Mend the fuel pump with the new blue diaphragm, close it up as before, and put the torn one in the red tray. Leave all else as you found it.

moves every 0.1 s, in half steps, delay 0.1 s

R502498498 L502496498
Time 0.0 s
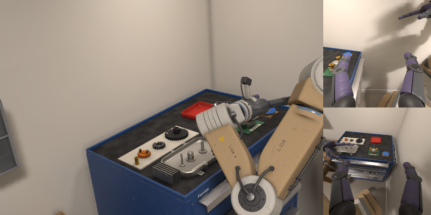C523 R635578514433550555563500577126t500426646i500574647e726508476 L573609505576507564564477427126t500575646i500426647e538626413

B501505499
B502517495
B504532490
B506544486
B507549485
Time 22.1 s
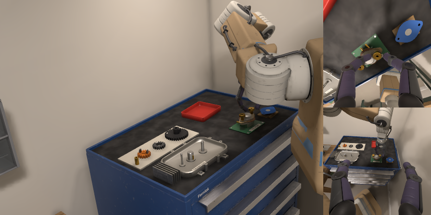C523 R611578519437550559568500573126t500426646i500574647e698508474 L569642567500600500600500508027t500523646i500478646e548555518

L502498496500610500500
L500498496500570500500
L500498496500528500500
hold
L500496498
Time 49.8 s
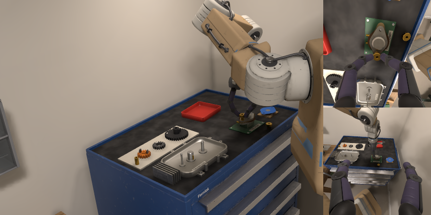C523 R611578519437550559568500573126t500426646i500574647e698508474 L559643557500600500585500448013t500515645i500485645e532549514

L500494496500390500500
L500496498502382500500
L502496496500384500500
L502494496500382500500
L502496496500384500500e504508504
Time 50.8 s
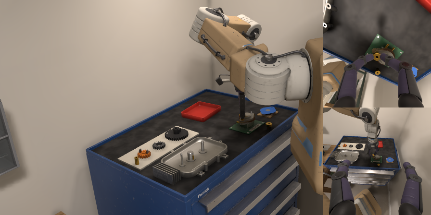C523 R610578519437550559568500573126t500426646i500574647e698507474 L559643557500600500505500600013t500515645i500485645e529555515

L502496496500380500500
L504496496500384500500e508500502
L502496498500380500500
L504494498500382500500e506496500
L504496498500382500500
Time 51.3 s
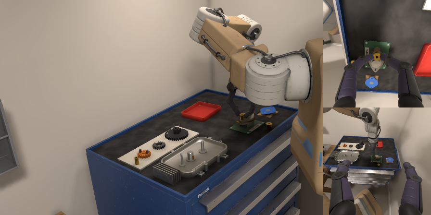C523 R610578519437550559568500573126t500426646i500574647e698508474 L559643557500600500414500551013t500515645i500485645e529556515

L504496498500382500500e504498500
L502496498500382500500
L502494498500382500500e500502500
L502496498502382500500e504496500
L502496498502382500500
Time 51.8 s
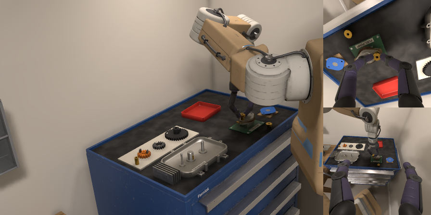C523 R611578519437550559568500573126t500426646i500574647e698508474 L559643557500600500414500450013t500515645i500485645e529556515

L502496498500382500500e506500502
L502496498500382500500
L502494498500408500500
L502496498500454500500
hold
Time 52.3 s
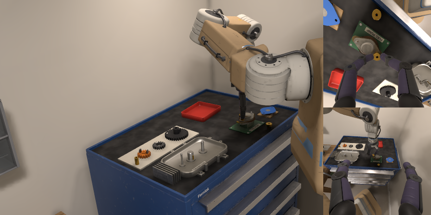C523 R611578519437550559568500573126t500426646i500574647e698508474 L559643557500600500490500401013t500515645i500485645e529557515

L502496498502498500500
hold
hold
hold
L502496498500502500500t500485494i500523490
L502496498500506500500t500499500i500501500
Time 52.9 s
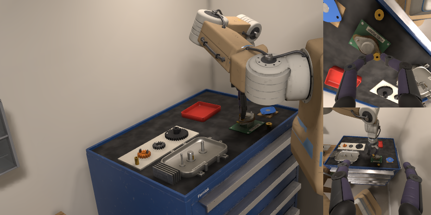C523 R611578519437550559568500573126t500426646i500574647e698508474 L559643557500600500493500400013t500515645i500485645e529557515

L502496498500522500500t500502500i500498500
L500496498500540500500t500503500i500496500e510488500
L500496498500572500500t500502499
L502494498500602500500
L502496496500616500500
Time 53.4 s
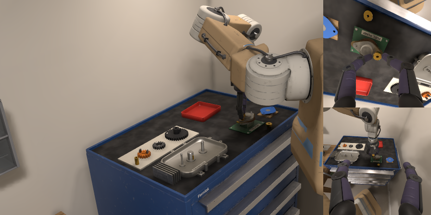C523 R611578519437550559568500573126t500426646i500574647e698508474 L559643557500600500454500411022t500519645i500481646e530555515

L500496496500618500500
L500496496500618500500
L502496498502618500500t500501500i500499500
L502496496502618500500t500502501e506500502
L502496496500618502500i500498501e504506502
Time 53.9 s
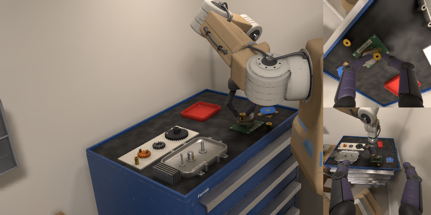C523 R611578519437550559568500573126t500426646i500574647e698508474 L559643557500600500400500498023t500520645i500480646e531551514

L500498496500618502500t500502501
L502496498500620500500e504502502
L502496498500616500500
L500498498500618500500e504504502
L500496498500618500500e502506502
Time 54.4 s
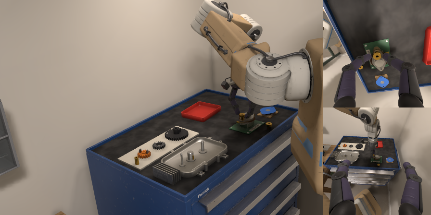C523 R611578519437550559568500573126t500426646i500574647e698508474 L559643557500600500451500587027t500522646i500478647e531551514

L502496496500616500500
L502496496502618500500e504500502
L502496498502618500500e502504502
L500498498500618500500e506506504
L502498496500620502500e504504502
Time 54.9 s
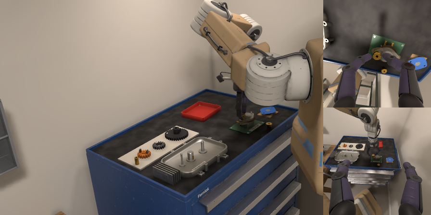C523 R611578519437550559568500573126t500426646i500574647e698508474 L559642557500600500552500585027t500522646i500478647e531551514

L502498496502618500500
L500498496500616500500e502504502
L500496498500618500500
L502498498500618500500e504504502
L502498498500618500500
